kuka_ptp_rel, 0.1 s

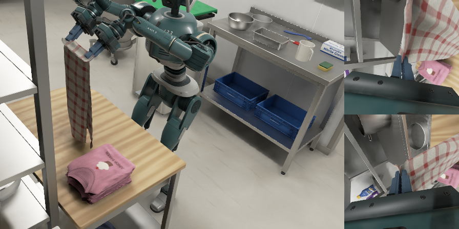R joints 111 20 -81 90 61 -77 -22, 593 -7 1282, 82 17 -55, -56 1 -83, 4. L joints 114 34 -86 98 63 -80 -25, 593 125 1268, 82 -1 -57, -57 0 -82, 4. Torso joints 424. Base. Camera 1255 1126 1892, -62 -52 -58, -71 69 14

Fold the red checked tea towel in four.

R: PTP_REL {A1 -0.39, A2 -0.23, A3 -0.15, A4 -0.95, A5 -0.42, A6 0.78, A7 -0.46}
R: GRIP(5.2)
L: PTP_REL {A1 -0.43, A2 -0.40, A3 -0.18, A4 -1.01, A5 -0.48, A6 0.61, A7 -0.43}
L: GRIP(0.8)
